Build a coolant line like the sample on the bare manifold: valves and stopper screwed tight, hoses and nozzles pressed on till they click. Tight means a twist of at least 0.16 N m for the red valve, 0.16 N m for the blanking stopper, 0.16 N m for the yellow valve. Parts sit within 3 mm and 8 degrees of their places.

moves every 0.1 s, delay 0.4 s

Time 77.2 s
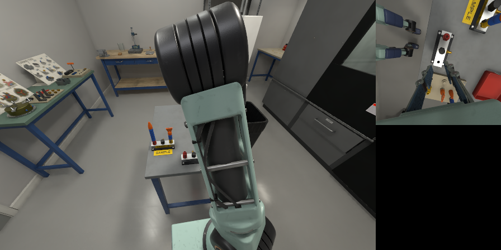C541 R518633364500600500431500572036e503511294

R521503502499441500500
R521503502500441500500e514500505
R521503502500442500500e513500504
R520503501500442500500e515500504
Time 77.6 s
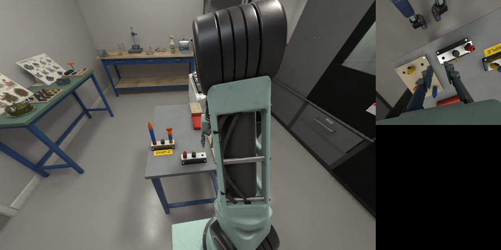C541 R527634364500600500400500494036e513510296

R521503502500442500500e516501504
R521503501500442500500
R520503501500443500500
R520503501500442500500
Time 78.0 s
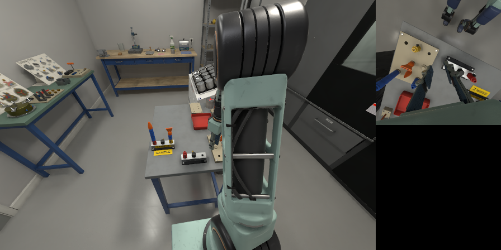C541 R536636365500600500441500420036e520510299

R521503502499442500500
R521504502500442500500
R520504501500444500500
R515504500500458500500
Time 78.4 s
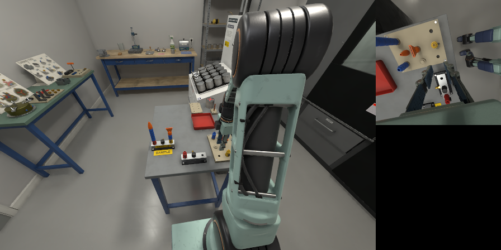C541 R546637366500600500534500406036e529510301

R508503501500474500500e522501499
R506503501500481500500e534502495
R507502500500482500500e540504492
R506502500500482500500e542506491
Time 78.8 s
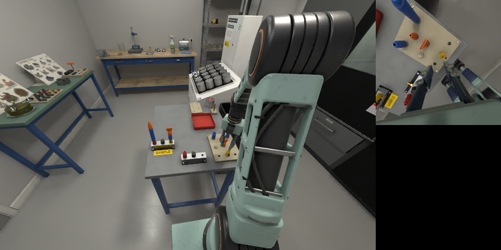C541 R554638366500600500587500451036e535511302

R505502502501482501500e542509491
R506506502501482501500e544513494
R507512501500482501500e545519497
R505512501500486500500e536517499
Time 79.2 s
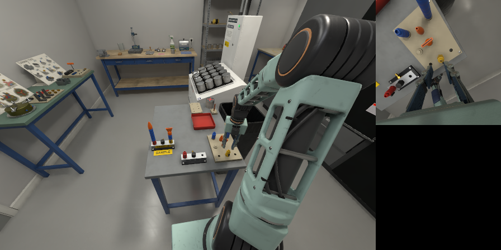C541 R557640366501600499599499483036e552513300

R502507501500492500500e520511499
R500502501e508504499
Re506503499
hold
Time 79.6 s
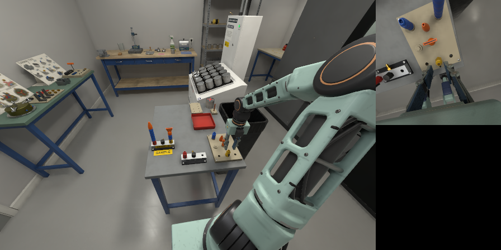C541 R560644367500600500600500509036e570520298

hold
hold
R499510499e508507503
R499520499e516514507
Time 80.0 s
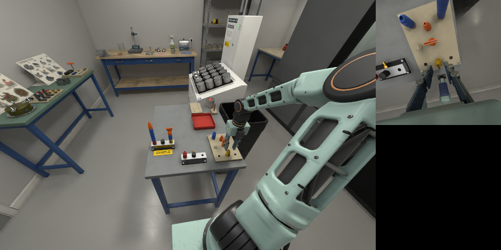C541 R560644367500600500599500511036e573521298

R500526500e518518509
R500526500e517519509
R500523500
R500518500501500500500
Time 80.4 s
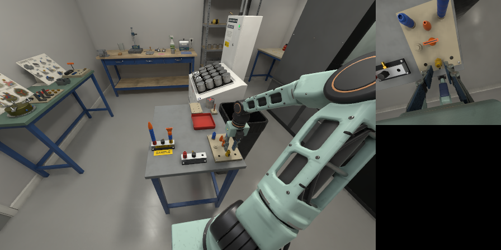C541 R560647367500600500599500511036e574523299

R499510500
hold
hold
R500500500500500500464
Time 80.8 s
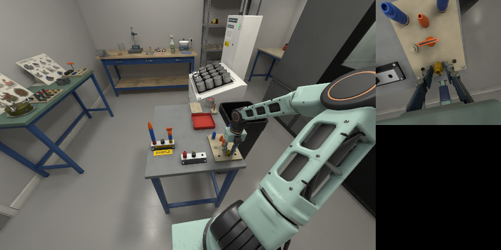C541 R560658367500600500599500511036e581530303

hold
hold
hold
hold
hold
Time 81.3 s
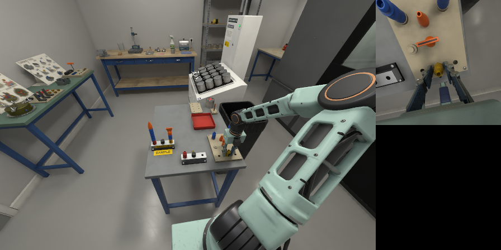C541 R560659367500600500599500511035e581531304

hold
hold
R500487500
R497474500
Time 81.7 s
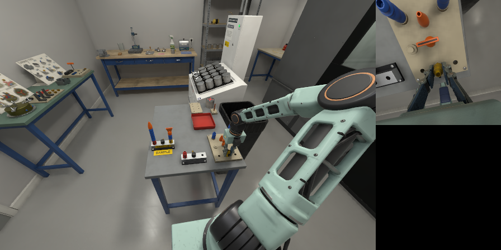C541 R560659367500600500599500511024e581531304

R485469499
R472473499
R461481499
R456491498
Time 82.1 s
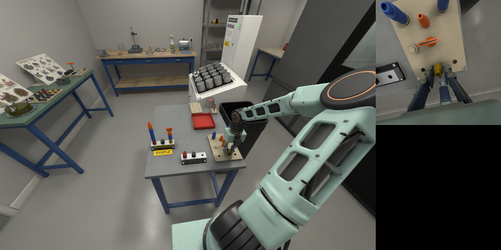C541 R559654367500600501599500511024e580528301

R454498498
R454500498
R455502498
R458505498500499501500
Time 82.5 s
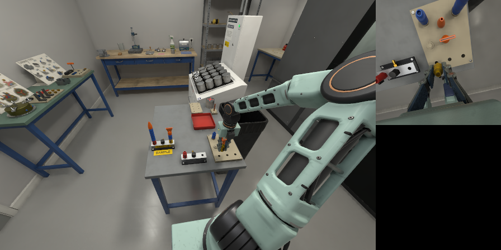C541 R546645366501600501599499511024e574523300

R471510499
R487513500
R496510500
R499505500
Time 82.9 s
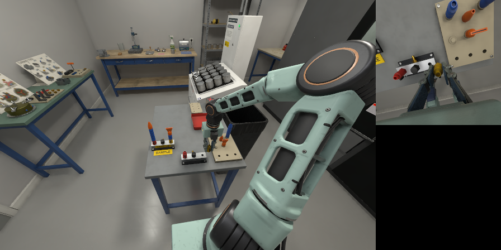C541 R526646365501600500599499511024e565522306

hold
hold
hold
R500505499
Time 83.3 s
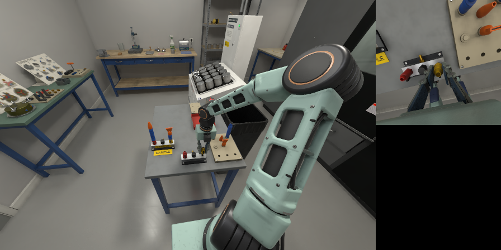C541 R521650365500600500599500511024e562524311

R500510498
R500511499
R500509499
R500505500
hold
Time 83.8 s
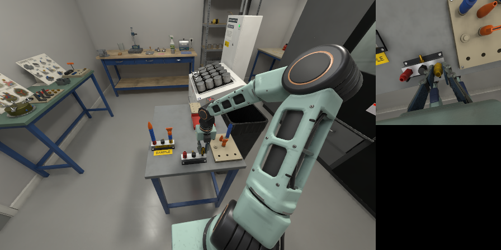C541 R521651365500600500599500511024e562524312

hold
R500502499500520500500
R500501500500541500500
R500501500500551500500
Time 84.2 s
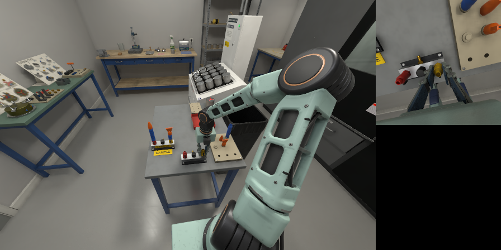C541 R521655365500600500599500511024e562525314

R500501500500556500500
R500501500500558500500
R501501500500558500500
R501501500500558500500e484494500
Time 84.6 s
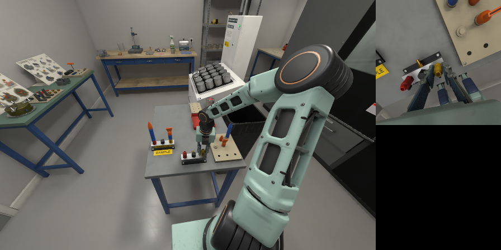C541 R521655365500600500596500473024e556523313

R501501500500557500500
R501501500500557500500
R501501500500558500500
R501501500500558500500
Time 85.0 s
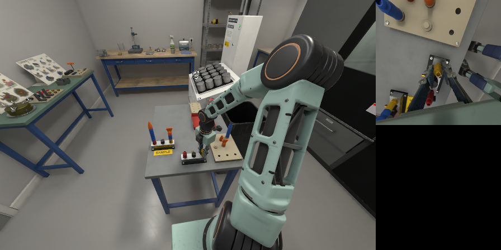C541 R521655365500600500551500414024e549520313

R501501499500558500500
R501501499500558500500
R501501499500558500500
R501501499500558500500
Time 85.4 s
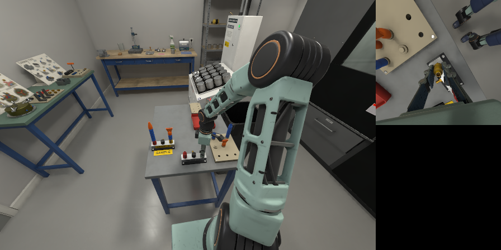C541 R521655365500600500458500409024e540517312

R501501499500558500500
R502501499500558500500
R502501499500557499500
R502501499500557499500
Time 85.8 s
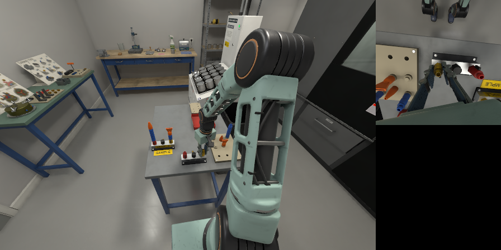C541 R521655365500600500407500463024e534516311

R502501499500558499500
R502501499500558499500
R502501499500558499500
R502501499500557499500
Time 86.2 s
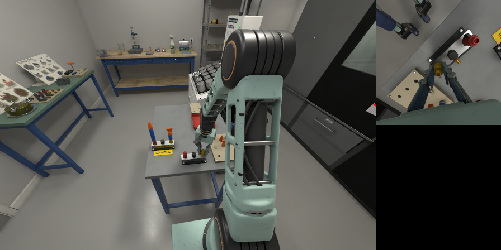C541 R521655365500600500412500547024e526516311

R502501499500558499500e485503499
R502501499500558499500
R502501499500558499500
R502501499500557499500
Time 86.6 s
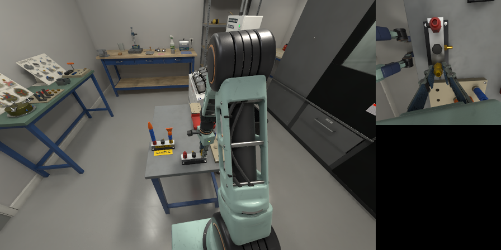C541 R521655365499600500479500598024e519516310

R502501499500556499500
R503501499500549499500
R503501499500539499500
R503501499499523499500
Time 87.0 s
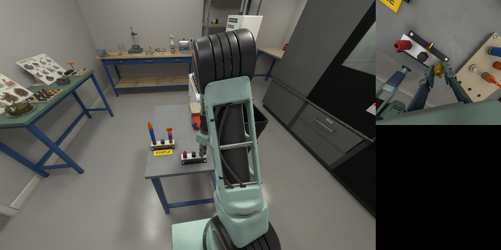C541 R520655365499600501561500579024e512517310

hold
hold
R502501499499499499512
hold
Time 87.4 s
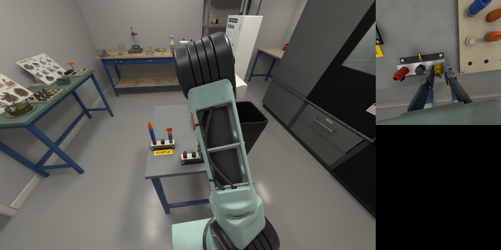C541 R521655365499600501599501514024e505519309

hold
hold
R500498500500497500500
R499487501500485500500
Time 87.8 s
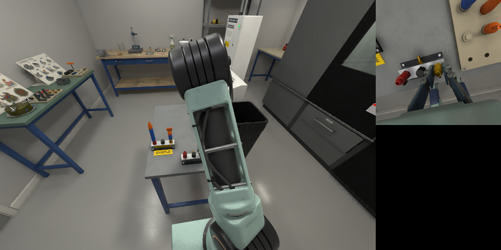C541 R520655365499600501599501511024e504519309

R498477501500471500500
R498479501500456500500
R499488500500446500500
R501495501499442500500
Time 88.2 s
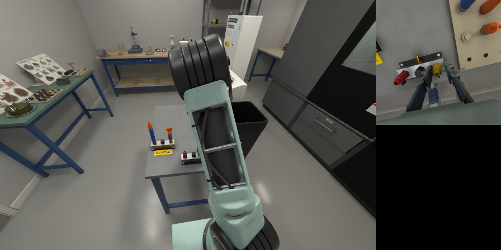C541 R521655365500600500599500513036e504519309

R501497500499441500500
R500498500499441501500
R500499500500441501500
R500500500500441500500
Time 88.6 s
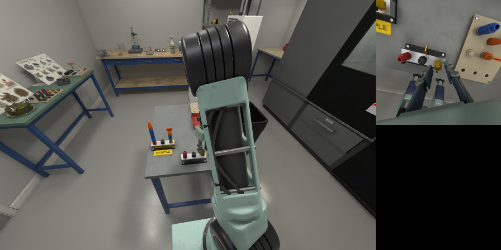C541 R520647365500600501574499567036e510514304

R500500500500440500500
R500499500499441500500
R500499500499442500500
R500500500500441501500
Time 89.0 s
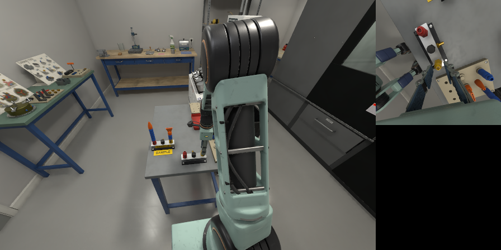C541 R521646365500600500494500600036e517513304

R500500500500441501500
R500500499499441500500
R500500500499441500500
R500501500500441500500
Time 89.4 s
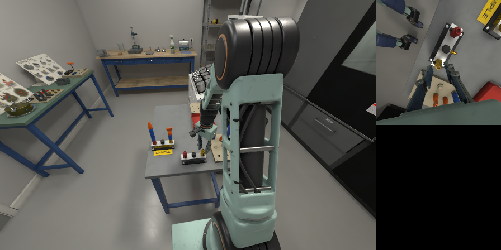C541 R521646365501600500418500557036e523512304

R500500500500441500500
R500500499500441500500
R500500500500441500500
R500501500500441500500
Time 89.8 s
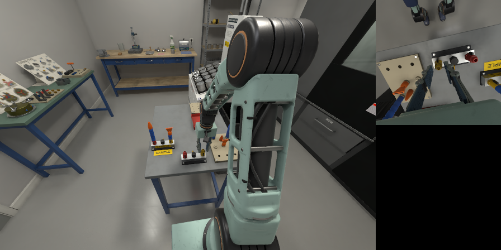C541 R521646365500600500404500472036e529512305

R500501500499441500500
R500501500499441500500
R500501501500441501500
R500501500500440501500e521504502
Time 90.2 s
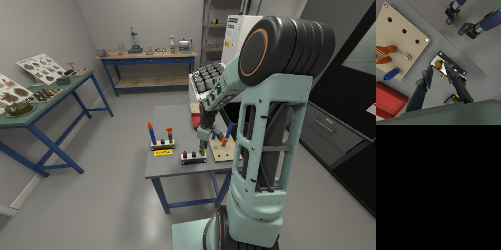C541 R521646365500600500472501404036e536513305

R500502499500441500500
R500506500500441500500
R500510500500443500500
R500517500500454500500
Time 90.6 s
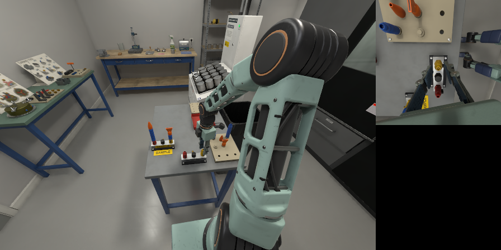C541 R521646365500600500548500412036e541514306

R500522500500468500464
R499515500500484501500
R500505500
R500500500501500500500
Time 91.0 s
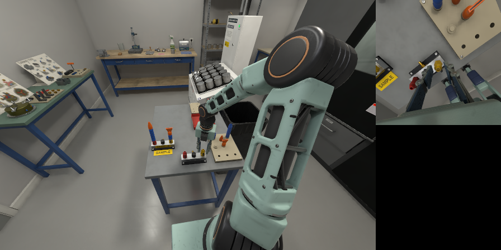C541 R521650365500600500600500490036e551519311

hold
hold
R500500500500504500500
R501500500500520500500
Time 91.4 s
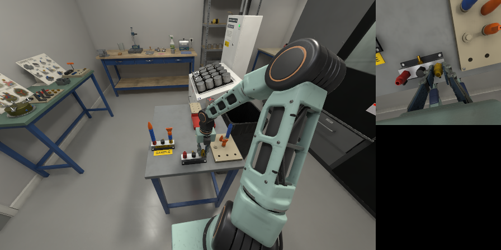C541 R521655365500600500599500512024e553522313

R501500500500538500500
R500500500500550499500
R500500499500555499500
R500500499500558500500
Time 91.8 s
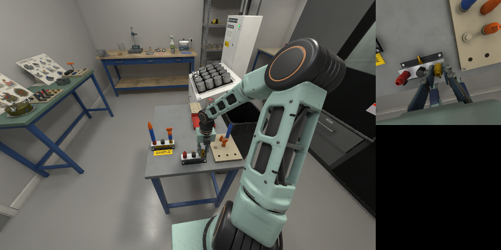C541 R521655365500600500600500509024e553521313

R500500500500558500500
R500500500500557500500
R500500500500557500500
R500500500500558500500
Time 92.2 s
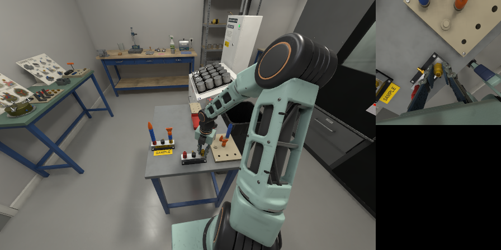C541 R521655365500600500583500444024e546519313

R500500500500558500500
R500500500500557500500
R500500500500557500500
R500500500500557500500
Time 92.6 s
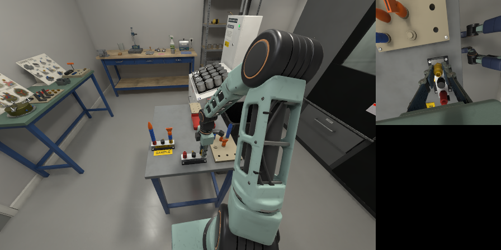C541 R521655365500600500511500401024e538517312

R500500500500557500500
R500500500500557500500
R500500500500558500500
R501500500500558500500
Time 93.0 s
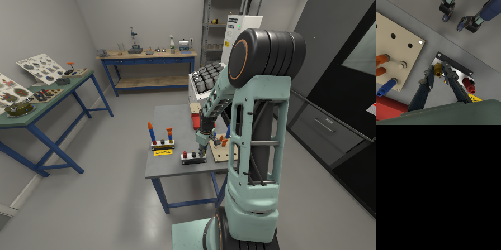C541 R521655365500600500431500428024e530516311

R501500500500557500500
R501500500500558499500
R501500500500557499500
R501500500500557500500
